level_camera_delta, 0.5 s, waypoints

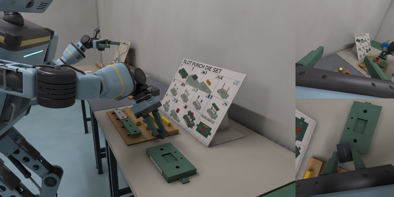R 31 387 734, 42 86 -29, -59 1 -81, 36. L -228 150 1467, 91 7 -41, -41 4 -91, 110. Camera 1260, -1 34 94, 100 2 0

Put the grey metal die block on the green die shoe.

R522501434500543500464 L500500500
